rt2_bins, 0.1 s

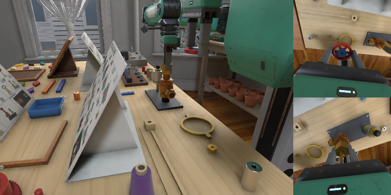R 381 -128 166, 0 0 -100, -14 -99 0, 35. L 382 118 272, -1 0 -100, 0 -100 0, 59. Base. Camera 607 578 344, -18 -90 -40, -98 20 0

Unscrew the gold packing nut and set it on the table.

0 128 128 128 128 128 173 254 128 128 128 128 128 128 142 128 128 128
